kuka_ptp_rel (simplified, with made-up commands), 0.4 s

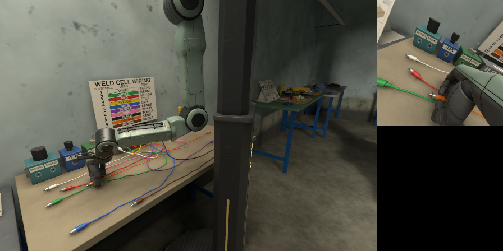R joints -44 -9 99 -35 -75 82, 435 198 -1, 7 12 -99, 86 -51 0, 5, tips 22 34 127, 25 65 131, 8 52 90, -13 48 80. Torso joints 774. Base. Camera -198 664 458, 36 -88 -30, -93 -37 -3

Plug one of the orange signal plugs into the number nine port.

PTP_REL {A1 0.06, A2 0.05, A3 -0.07, A4 0.03, A5 0.03, A6 -0.05}
GRIP(0.0)
SET_thumb({thumb_x 1.8, thumb_y 16.9, thumb_z -6.0})
SET_index({index_x 2.5, index_y -12.6, index_z -9.2})
SET_middle({middle_x 0.0, middle_y -0.1, middle_z -4.2})
SET_ring({ring_x 0.0, ring_y 0.0, ring_z -4.3})
